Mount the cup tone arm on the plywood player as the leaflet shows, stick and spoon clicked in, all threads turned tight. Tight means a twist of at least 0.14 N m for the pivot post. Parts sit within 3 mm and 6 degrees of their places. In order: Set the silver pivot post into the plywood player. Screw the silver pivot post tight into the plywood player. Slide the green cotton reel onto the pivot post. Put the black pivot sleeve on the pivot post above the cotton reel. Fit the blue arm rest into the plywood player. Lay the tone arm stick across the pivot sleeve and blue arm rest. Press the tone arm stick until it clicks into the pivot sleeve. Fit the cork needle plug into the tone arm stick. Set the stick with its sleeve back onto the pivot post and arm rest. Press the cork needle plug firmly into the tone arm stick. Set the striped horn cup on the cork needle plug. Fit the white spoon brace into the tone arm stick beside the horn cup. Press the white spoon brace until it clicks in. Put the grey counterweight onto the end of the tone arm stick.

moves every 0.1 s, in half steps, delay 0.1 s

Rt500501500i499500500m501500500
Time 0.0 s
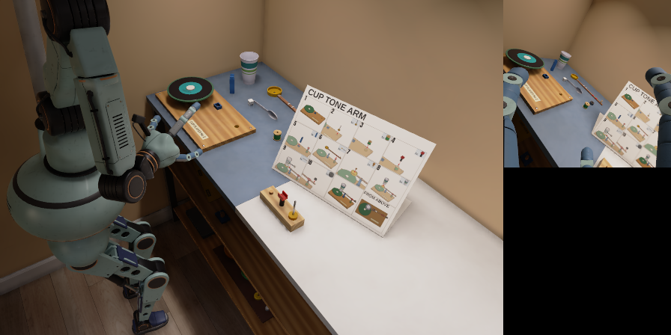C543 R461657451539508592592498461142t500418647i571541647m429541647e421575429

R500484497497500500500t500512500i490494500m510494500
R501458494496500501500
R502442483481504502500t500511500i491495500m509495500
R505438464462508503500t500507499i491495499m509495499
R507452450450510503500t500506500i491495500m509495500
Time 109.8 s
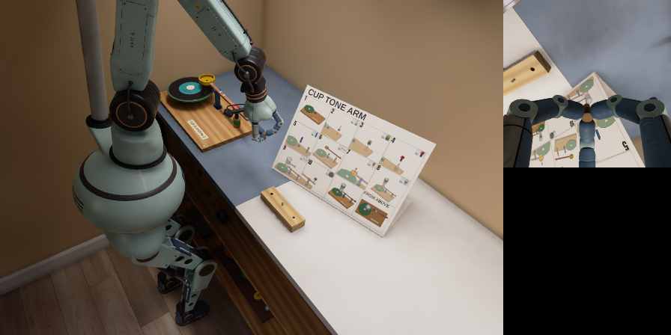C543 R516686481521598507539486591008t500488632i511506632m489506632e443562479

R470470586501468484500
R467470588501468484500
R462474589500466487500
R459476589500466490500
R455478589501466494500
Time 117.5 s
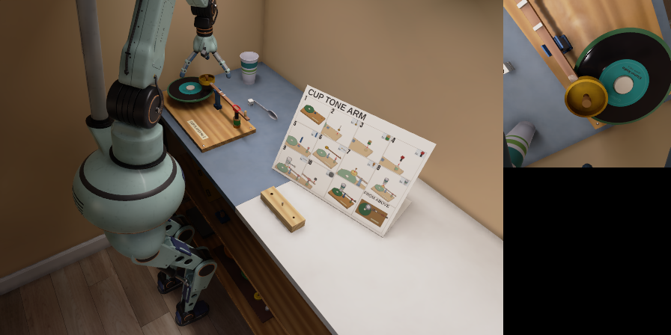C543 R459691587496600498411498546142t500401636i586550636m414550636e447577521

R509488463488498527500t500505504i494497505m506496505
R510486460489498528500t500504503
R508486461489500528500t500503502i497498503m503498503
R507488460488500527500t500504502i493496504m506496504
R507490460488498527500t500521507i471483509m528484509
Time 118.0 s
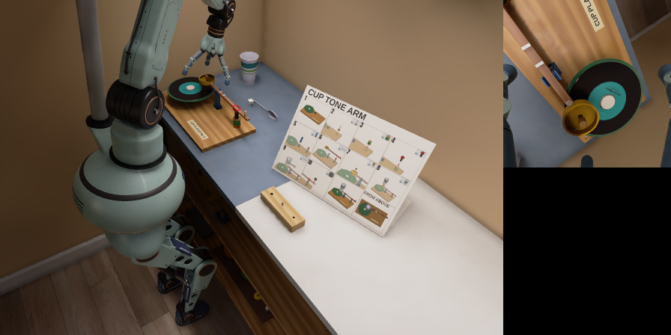C543 R461688578475596489413482545142t500409641i580546641m420546641e453577519

R508490461491498527500t500506502i488493505m512494505
R509496468491498522500t500521506i473484507m528484507
R506508478494498515500t500489496i515509494m486508494
R500514487494500509500i516509494m484509494
R501508494498500504500
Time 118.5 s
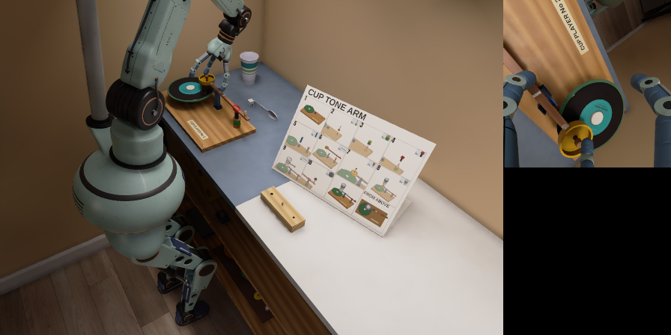C543 R462687568455587481418467546131t500422647i562536649m438536649e459580519

hold
hold
hold
hold
R498510501501500502500
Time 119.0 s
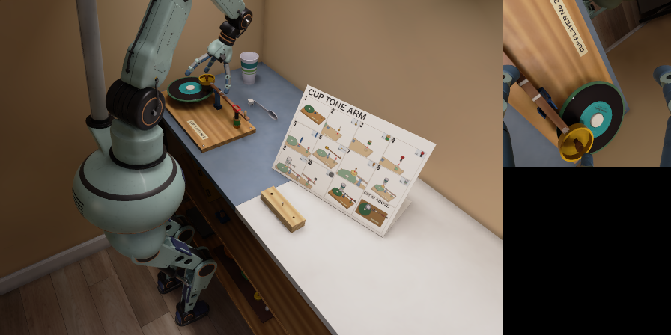C543 R462687568454586480418467546142t500411642i576544643m423544643e460580520

R498520504504500502500
R500518503505502504500
R501514502
R500512500502500503500
R497512500502500506500
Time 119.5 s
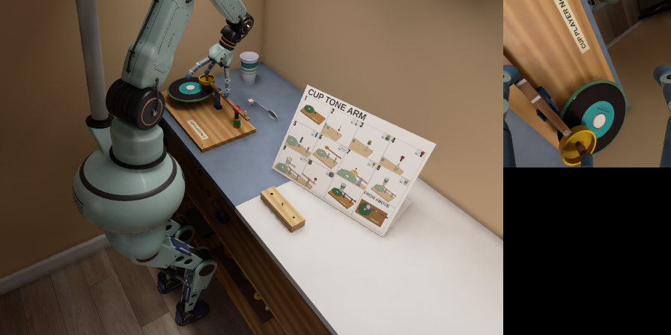C543 R462691568452586483419464546142t500411642i576544643m423544643e461582521

R497516500502500509500
R497522500500500510500t500501501
R496526498500502510500
R496528495498502511500
R498530494498502514500
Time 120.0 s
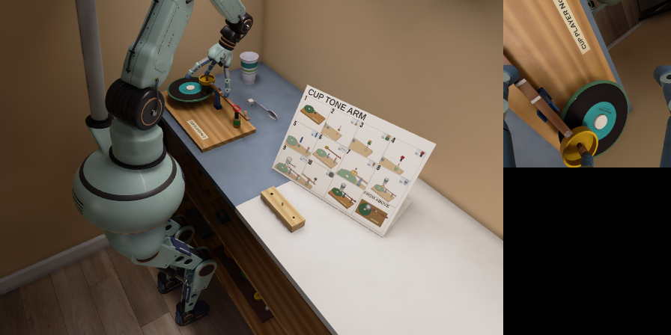C543 R462691568453586481419466548142t500411642i576544643m424545643e461582522

R497534492499502516500t500500501
R496536491498502514500m500496501
R496540491497502515500
R494542489495502516500t500498500m501494502
R494542489492504516500t500497500m502493503
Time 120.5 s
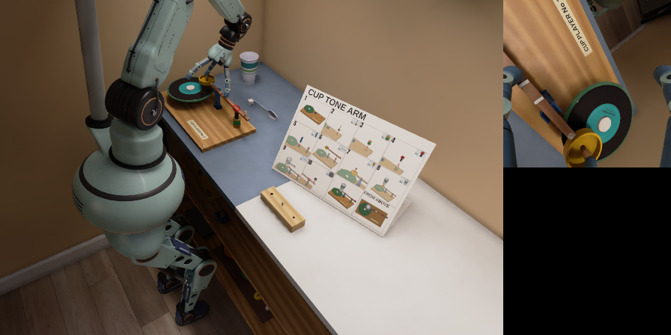C543 R463692569455587477418470549142t500414644i576544643m423551640e461584523

R496542485m501488504
R497542482t500495499m502485506
R498542484497506520500t500494498m503483507
R498542487496510521500t500493497m505482507
R496542491t500492497m506481508
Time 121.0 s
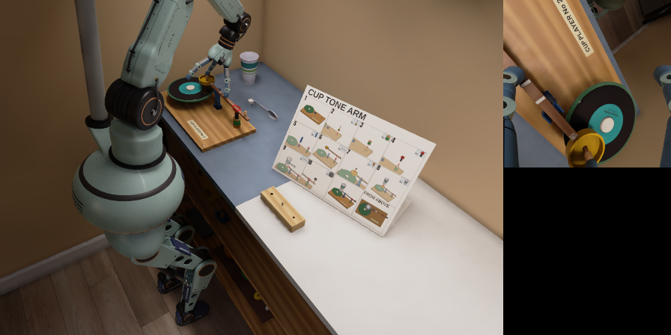C543 R463693569456587476418473550142t500415645i576544643m421553639e461584524

R491542492t500492496m506479507
R492542489497502520500m506478507
R492542486497498520500t500494497m509479508
R494540482497496520500m510478508
R497540480497494520500t500496498m511476509
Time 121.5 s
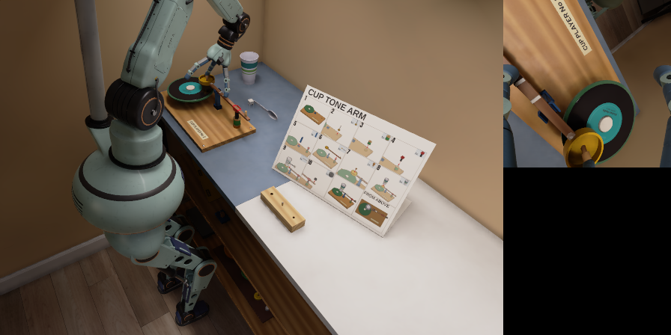C543 R462693569456587476418472550142t500410642i576544643m418550639e461584525

R500540477m513476510
R502540476m516475511
R503540478496502521500t500496498m519474511
R505540481496508521500m521473512
R503540485496510521500m523472512
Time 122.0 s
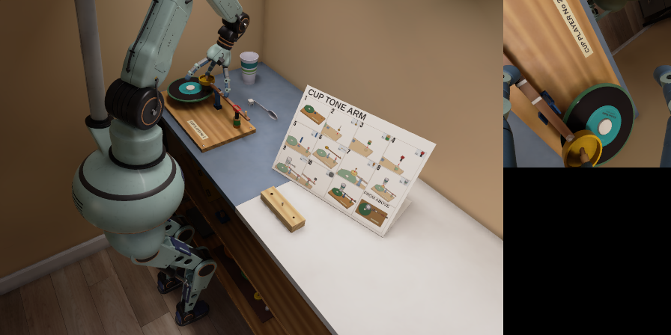C543 R462693568457587475417472548142t500412642i576544643m414549637e460584524

R502540486496508521500m524471513
R499540486m526471512
R496534485496500518500t500494498m527471512
R498506487497496510500m528470512
R498476491500494503500m529470513
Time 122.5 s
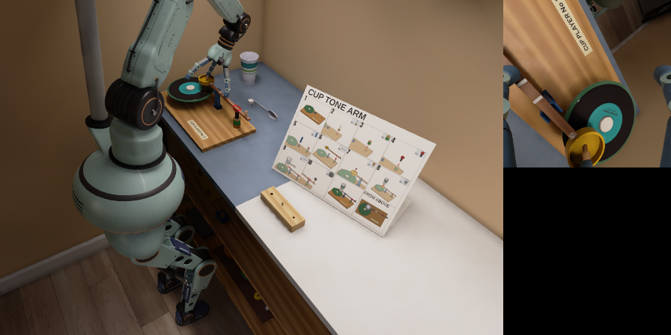C543 R462693569456587476418472550142t500411642i576544643m419545640e461584524

R502464499506496505500t500500501m506497503
R500474500510500510500t500504502m489512497
R502490499507500510500m483520493
Rm487517493
Rt500501500m492511495
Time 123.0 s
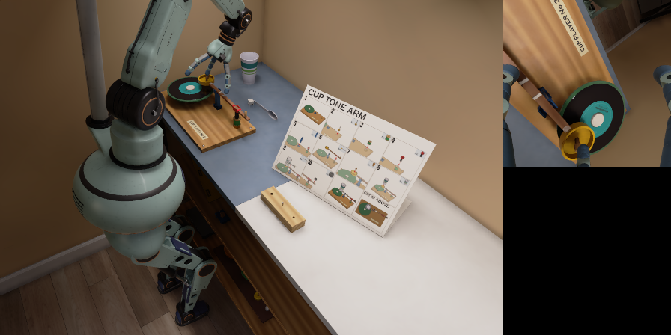C543 R463687568454587480418467546142t500411643i576544643m429536647e460581520

hold
hold
hold
R498510507499504498500
R495518514499508498500
R497518512500510500500
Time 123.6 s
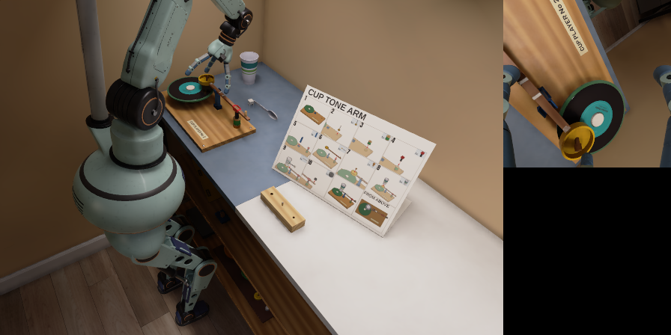C543 R462688569454586480418467547142t500411643i576544643m423544643e460581521

R499516508
R500514503501504502500
R498510501502502503500
R500508500
R499512498500500503500
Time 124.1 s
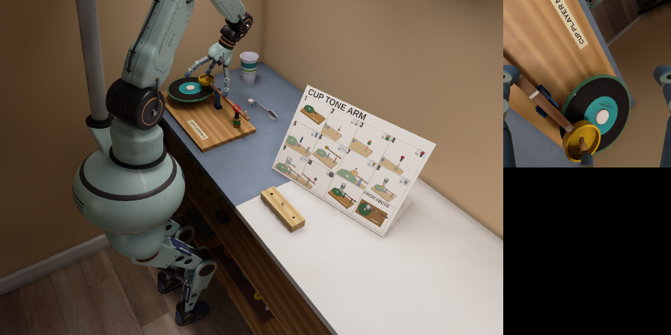C543 R462691571452586483421467552142t500411642i576544643m423544643e461583522

R498514497
R499514496500498507500
R500512493
R500512493504498509500
R498512491
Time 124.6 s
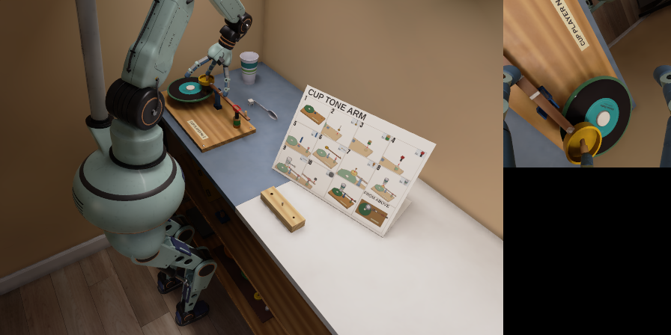C543 R462692570453586481420468551142t500412643i576544643m423544643e461583523

R498512491504498509500
Rt500498500
Rt500497499
Rm501500500
Rt500496499
R499512496t500496499
R499508498506504508500t500495498
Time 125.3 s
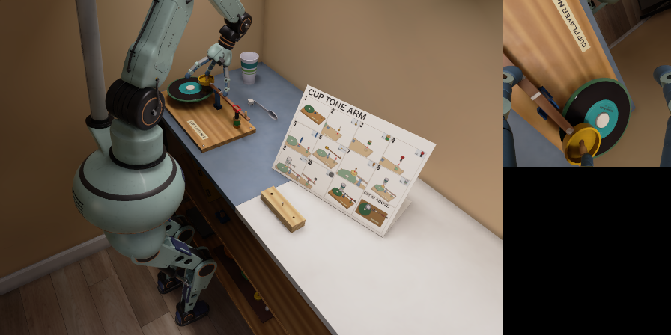C543 R462692570454587480419468549142t500413644i576544643m423545643e461583523

R498506501
R498508504502504506500t500495498
R498510507499506506500t500496498
R498514504499504506500
R502516499499502506500
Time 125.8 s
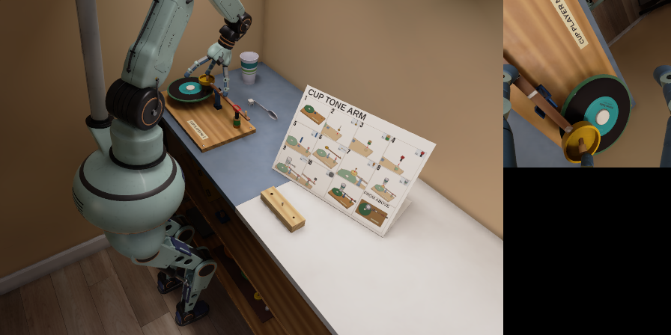C543 R461692571453586482421468552142t500409642i576544643m423545643e461583523

R501518494500500510500t500499500
R500520490
R500522487504498512500t500499500
R499522486505498514500m500499500
R499522486507498515500
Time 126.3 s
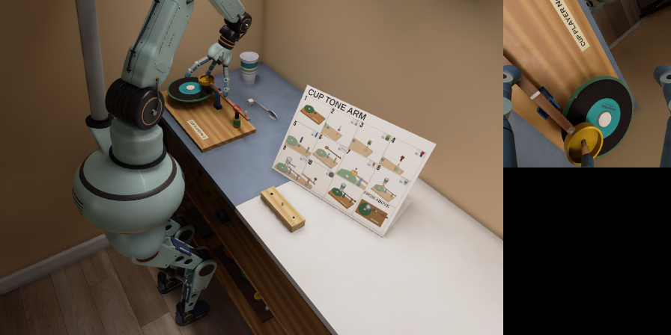C543 R462692571454586479420470552142t500412643i576544643m423546642e461584524

R498520484507498515500t500496498m501498501
R499520483507498515500
R498522484505498516500t500494497m502498502
R499522486t500492497m503497502
Rm504497503
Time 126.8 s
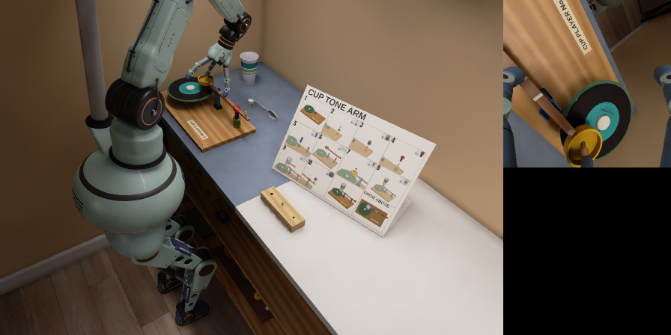C543 R462692569455587478418469548142t500416644i576544643m420546641e461583523

Rt500490496
R497522490t500489496m505496503
Rt500488495
R499524488504502515500t500488495m506496503
R498524487502500513500t500487494
R498524487501498514500m506496503
R498524487501498514500t500486493
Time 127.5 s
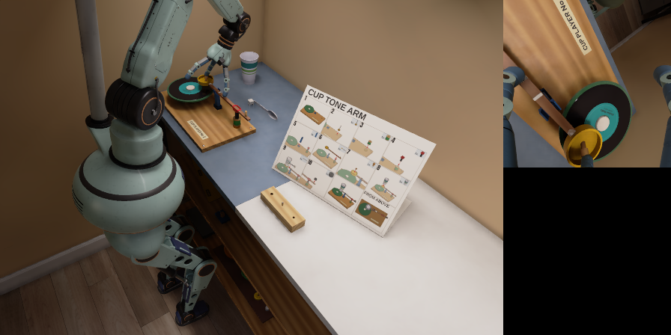C543 R462692569455587478418470548142t500415644i576544643m421545642e460583523

hold
R500524487502498513500t500485493m507495504
R500524487t500485493
R499524488501500514500t500484492m508495504
hold
Rt500484491m509495505
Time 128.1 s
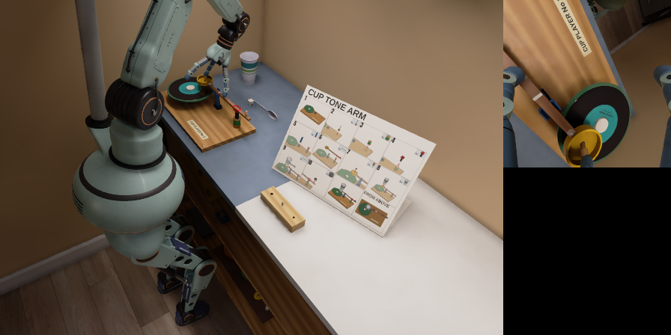C543 R462692568456587477417470546142t500415645i576544643m421545641e460583523

Rt500492497i498499502
R502524489501498514500t500508503i485491506m518490507
R503524488501496514500t500530507i459476508m543475509
R502526489502496513500t500552504i433462497m569460501
R497526492502494513500t500494499i512507496m500496502
Rt500483495
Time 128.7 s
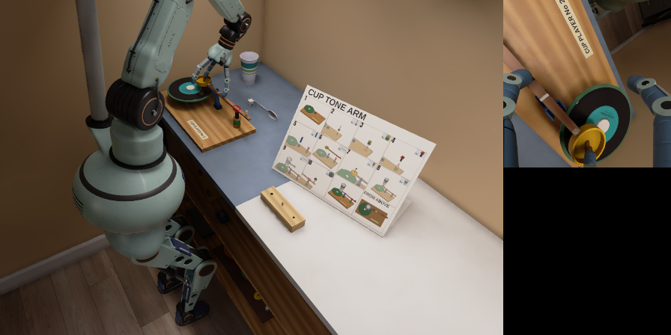C543 R463692568456587478416469545116t500429648i542524651m434543646e461583522

R483524498501496514500t500473493
Rt500472491m472517492
R495526496501498512500t500473490m469522489
Rt500475489m466525486
Rt500477487m462528482
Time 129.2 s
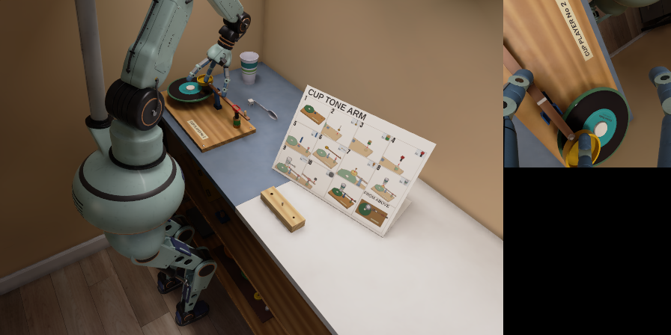C543 R462692567456586475415469543130t500423648i573542645m448526652e460583523

R494528502m460530479
Rt500488491m458531475
Rt500500499m455530472
Rt500508505m489508491
R500494497504500505500t500513508m512491509
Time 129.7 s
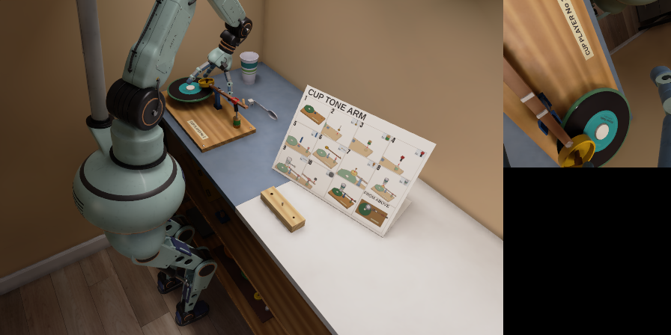C543 R462695567453585476416466542142t500399635i574543645m409555632e462585524

R505480494515504506500t500512508m520486516
R505470496516506505500t500509505m516488512
R501464502505506496500t500504502
R499470506494504492500
R500484503
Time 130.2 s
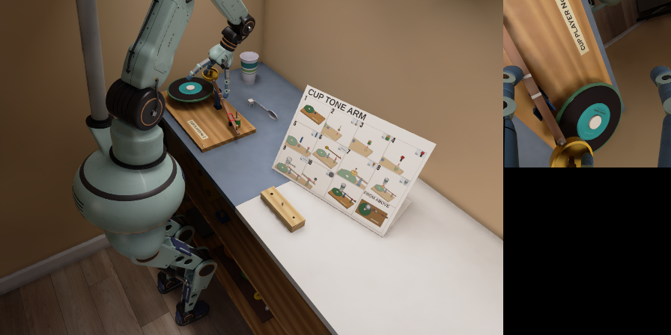C543 R462689567451586484418461542142t500414644i574543645m424544644e461580519

hold
hold
hold
R498502501500502500500t500498499i501501499m499501499
R498502504496502498500t500497498i503502498m498502498
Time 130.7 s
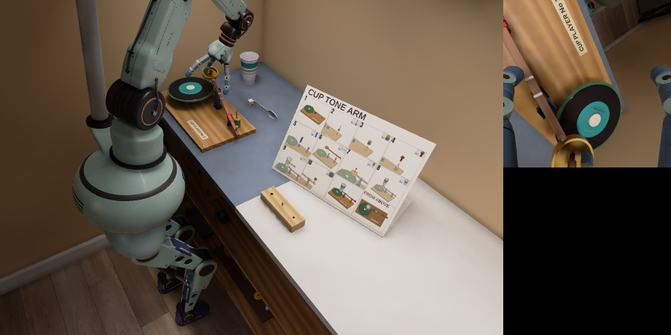C543 R462687567452586482418463544142t500414644i574543645m425543645e460580519

R498502504494502495500
R500502503495500496500
hold
hold
hold
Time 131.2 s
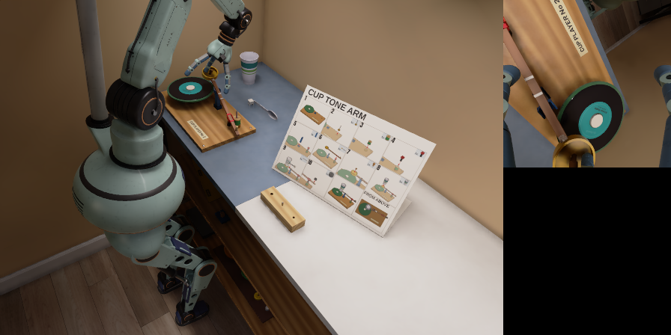C543 R462687568454586480417467545142t500411642i577545643m424545643e459580520

hold
hold
R500480500
R500460500
R500454500
R500460500
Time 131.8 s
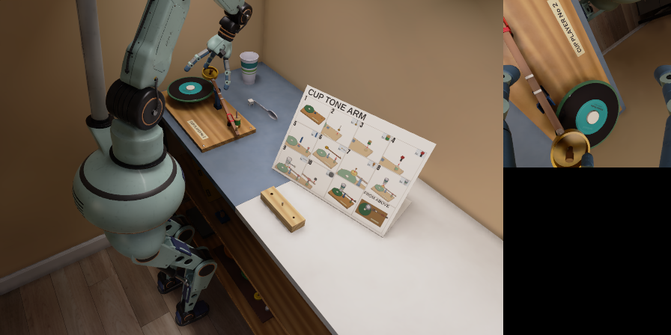C543 R462682568454586480417467546142t500411642i577545643m423545643e458579518

R500474500
hold
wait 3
Rt500502501i498499501m501499501
Rt500504503i496498503m503498503
Rt500506504i495497504m505497504
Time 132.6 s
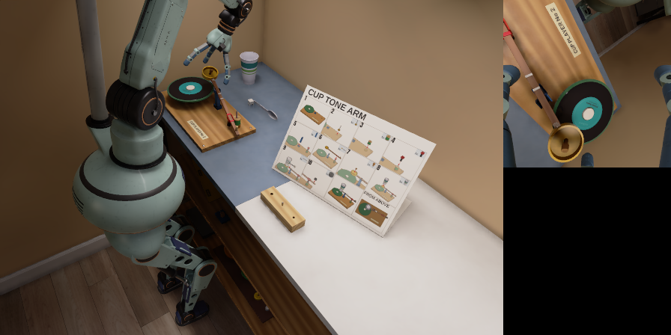C543 R462677567454586480417467545142t500412643i577545643m424545643e457577516

Rt500505503i495497503m505497503
hold
hold
hold
hold
R500474500499504496500t500512500i490494500m510494500
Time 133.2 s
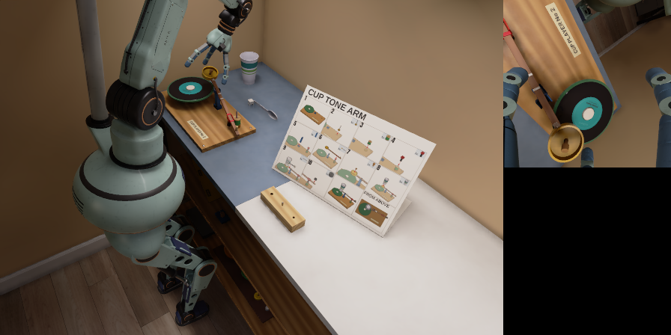C543 R462677567454586480417467545142t500418646i571541647m429541647e457577516

R503450500497512490500
R503450498496524478500t500511500i491494500m510494500
R505464496494536469500t500507499i491495499m509495499
R508482497496544465500t500506500i491495500m510494500
R508498497499546466500t500505500i491495500m510494500
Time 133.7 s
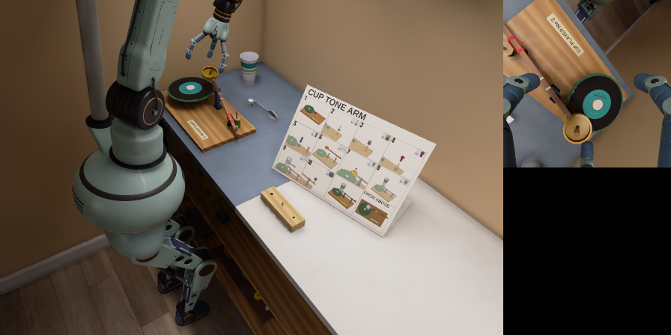C543 R464668567467593486425483564117t500433647i557533647m443533647e452571508

R508504497500548467500t500506500i490494500m510494500
R508508497500550470500t500507500i490494500m510494500
R509508498501550472500t500508500i490494500m510494500
R510510497503552475500t500508500i490494499m510494498
R509510496504554479500t500508500i490494495m510494494
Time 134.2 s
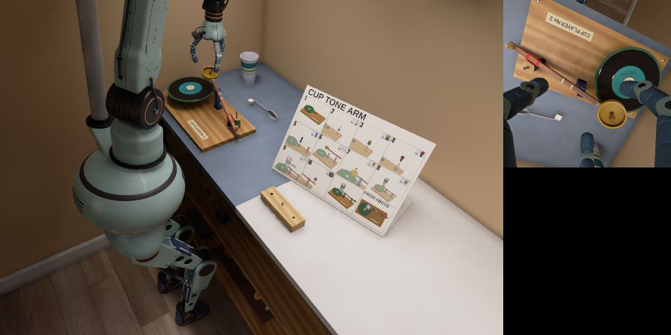C543 R467669567490599496460500592088t500443647i543525647m458525647e445566499

R509512496504556482500t500509500i490494491m510494490
R510514497502556489500t500509500i489493487m511494488
R512518499502556496500t500512495i490494490m510494491
R513520498504558499500t500512491i491495494m510494495
R512520496504558502500t500512488i492496498m508496498
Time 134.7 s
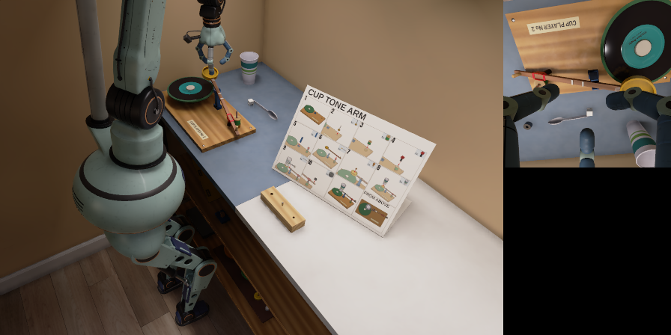C543 R470674566500600501512499599053t500458644i527515634m474515633e444565497

R511520494506558505500t500512490i495497499
R512522496509558508500t500509494i496498500
R512522496511556512500t500507497
R512524496512554513500t500505499
R512526496514552515500t500500501
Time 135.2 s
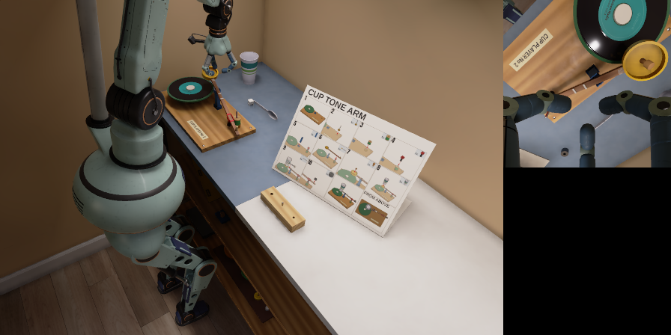C543 R473679565495600508558496581033t500472633i520512633m480512632e446565497

R511530494513552518500t500501500i490494494m510494495
R510542497511548517500t500503500i501500500m500500501
R510554497509542516500i502501501
R506556498506528511500
R502550499504514505500m497501501
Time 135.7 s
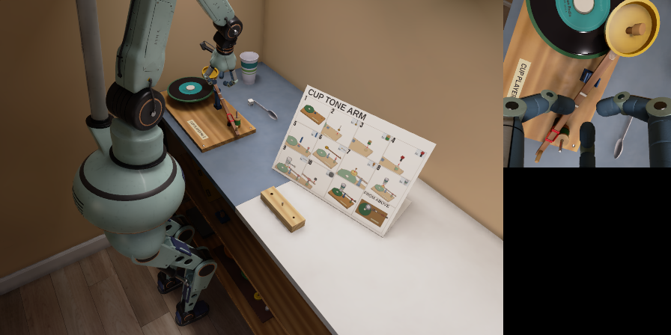C543 R476689565487596523589501546026t500476633i518510632m483510632e451567499

R499530498
hold
hold
R500500500
R500504500501500502500
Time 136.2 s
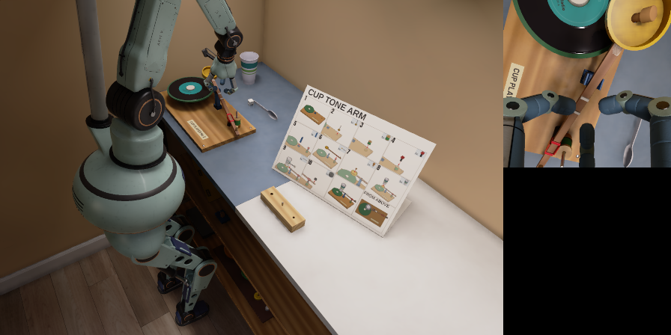C543 R476696564486596525591502541030t500477633i520511633m480511633e454569503

R502518499
R503532498503500500500
R502536499
R500532500
R500526500
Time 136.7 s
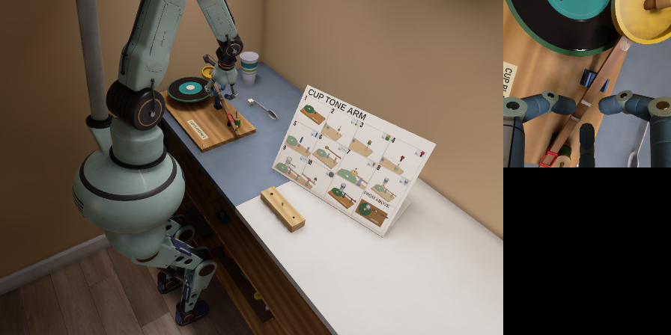C543 R476702564486595527591502540030t500477633i520511633m480511633e457572506

R500522500
R499512498
R500504500
hold
R500500500
Rt500505500i495497500m505497500
hold
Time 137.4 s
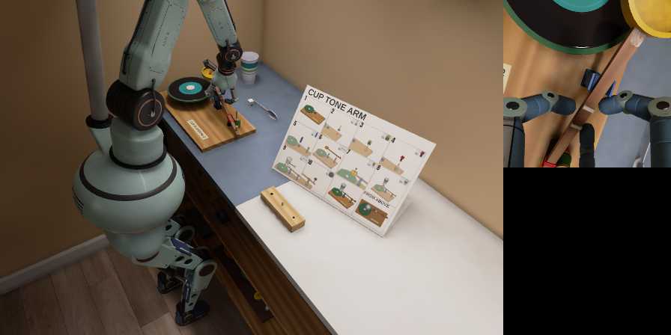C543 R476706564486595527591502540030t500477633i520511633m480511633e459574509

Rt500505500
Rt500504500i495497499m505497499
Rt500501500i495497500m505497500
Rt500498500i499500500
Rm505497500
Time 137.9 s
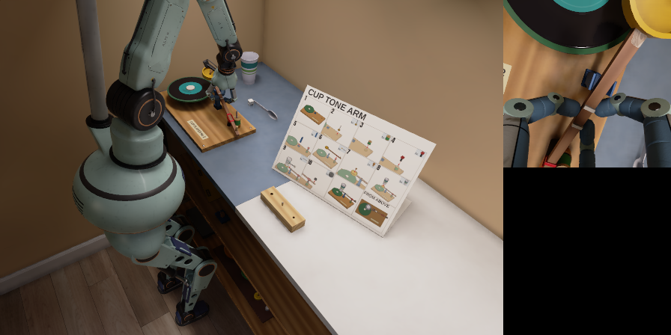C543 R476706564486595527591502540017t500483633i514508633m486508633e459574509

Rm505497499
Rt500502499i498499499m501499499
Rt500505498i495497497m502498497
Rt500507497i492495496m504497496
Ri493495495m505496495
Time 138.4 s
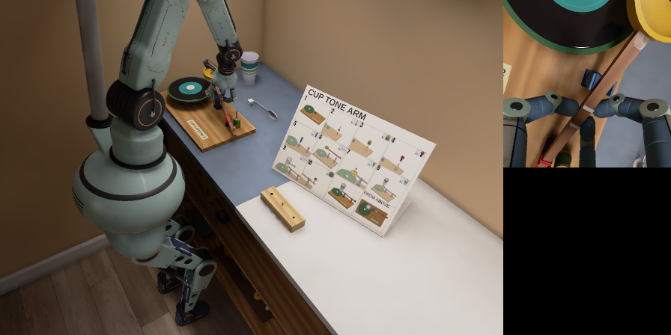C543 R476706564486595527591502540014t500481633i512508632m490506633e459574509

Rt500506497i495496497m505495496
Rt500506497
Rt500507496i499497499m503495498
hold
hold
